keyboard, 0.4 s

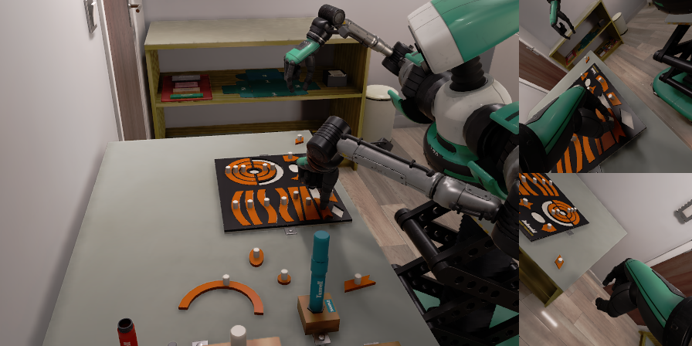R 116 435 1314, 0 100 0, -92 0 -40, 15, tips 15 25 124, 15 68 125, 6 44 74, -9 40 65, -21 39 59. L 135 518 826, 1 100 4, 0 4 -100, 1, tips 15 -34 125, 16 -55 126, 6 -45 65, -10 -43 57, -22 -41 52. Base. Camera 550, 0 48 88, 100 0 0

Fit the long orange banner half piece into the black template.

L> d1 f3 x1
